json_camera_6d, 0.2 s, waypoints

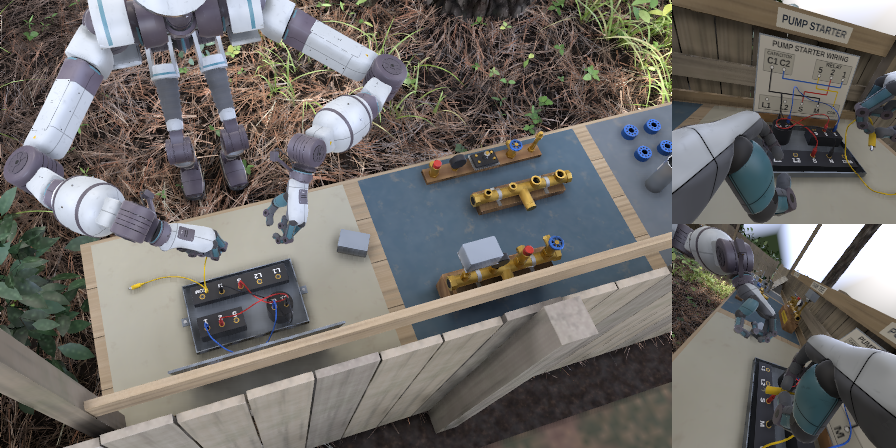R -336 84 1644, 12 49 87, 99 -1 -13, 0, tips 26 43 134, 28 67 136, 9 56 78. L -182 21 1750, -64 58 50, -45 -81 37, 13, tips 24 -35 133, 26 -82 135, 9 -54 93. Base. Camera 1701, 6 -45 -89
{"right": {"position": [-0.336, 0.084, 1.644], "rotation": [0.057, -0.874, 0.483, 0.992, -0.007, -0.129], "gripper": 0.000, "thumb": [0.026, 0.043, 0.134], "index": [0.028, 0.067, 0.136], "middle": [0.009, 0.056, 0.078]}, "left": {"position": [-0.182, 0.021, 1.750], "rotation": [-0.622, -0.013, -0.783, -0.451, -0.811, 0.372], "gripper": 0.013, "thumb": [0.024, -0.035, 0.133], "index": [0.026, -0.082, 0.135], "middle": [0.009, -0.054, 0.093]}, "base": [0.000, 0.000, 0.000]}

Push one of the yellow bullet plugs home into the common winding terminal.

{"right": {"position": [-0.347, 0.110, 1.652], "rotation": [-0.122, -0.780, 0.613, 0.978, -0.201, -0.061], "gripper": 0.000, "thumb": [0.027, 0.052, 0.130], "index": [0.029, 0.059, 0.131], "middle": [0.009, 0.056, 0.078]}, "left": {"position": [-0.183, 0.020, 1.750], "rotation": [-0.629, -0.020, -0.777, -0.445, -0.810, 0.381], "gripper": 0.013, "thumb": [0.024, -0.035, 0.133], "index": [0.026, -0.082, 0.135], "middle": [0.009, -0.054, 0.093]}, "base": [0.000, 0.000, -0.001]}
